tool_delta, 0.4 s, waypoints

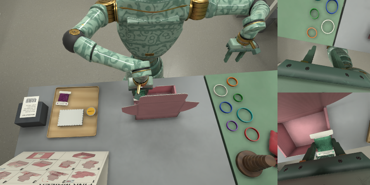R 18 788 392, 0 100 0, -100 0 -7, 51. L 497 728 560, 2 99 -12, -100 1 -5, 51. Base. Camera 911, 1 89 45, 100 -2 0

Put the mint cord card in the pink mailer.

R498371504501501499492 L500500500500500500500 B500500500
